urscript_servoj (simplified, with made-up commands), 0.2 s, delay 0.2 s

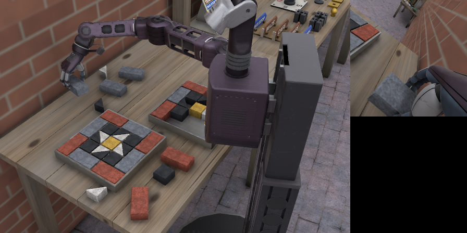R joints 88 40 -95 47 122 -60 -54, 639 -247 107, 0 1 -100, 61 79 1, 45, tips 13 10 105, 20 67 105, 5 67 106, -8 35 48, -18 35 43. Torso joints 627. Base. Camera 73 914 1002, 12 -75 -65, -99 -16 0
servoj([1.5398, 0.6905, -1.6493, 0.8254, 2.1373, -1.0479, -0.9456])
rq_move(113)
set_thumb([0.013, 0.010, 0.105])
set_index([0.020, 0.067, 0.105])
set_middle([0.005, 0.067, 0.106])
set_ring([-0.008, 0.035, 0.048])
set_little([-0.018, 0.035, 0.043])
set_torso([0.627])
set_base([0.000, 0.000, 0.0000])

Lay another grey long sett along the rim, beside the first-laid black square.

servoj([1.5558, 0.6934, -1.6620, 0.8318, 2.1442, -1.0514, -0.9386])
rq_move(159)
set_thumb([0.014, 0.029, 0.101])
set_index([0.019, 0.058, 0.104])
set_middle([0.005, 0.058, 0.103])
set_little([-0.018, 0.034, 0.044])
set_torso([0.670])
set_base([0.000, 0.000, 0.0002])
